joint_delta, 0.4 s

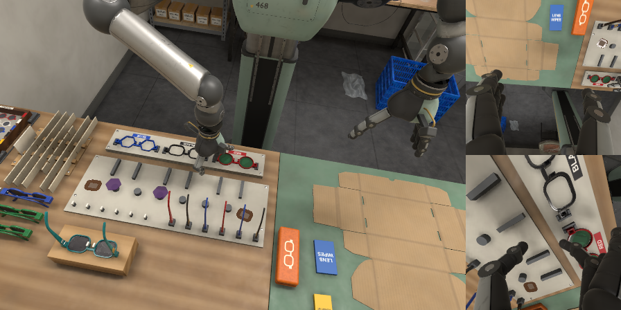R joints 88 31 -114 107 -67 -9 11, 452 -141 55, 0 0 -100, -90 43 0, 52, tips 0 -35 145, 23 102 129, 0 34 147, -23 98 133. L joints 138 46 -131 113 -75 27 -121, 486 291 327, 0 0 -100, 0 -100 0, 126, tips 0 76 145, 23 -74 147, 0 -74 147, -23 -74 147. Torso joints 781. Base. Camera 991 -34 815, -61 -4 -79, -16 98 8

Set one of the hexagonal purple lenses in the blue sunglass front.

R506563496395518544492501t500500500i500501499m500500500r500504496 B500500500
